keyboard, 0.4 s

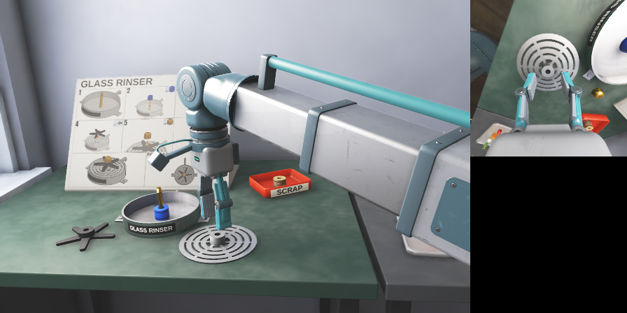R -52 307 657, 0 100 0, -51 0 86, 46. Base. Camera 362, -2 29 96, 100 6 0

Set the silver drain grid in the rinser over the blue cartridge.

> f6 s1
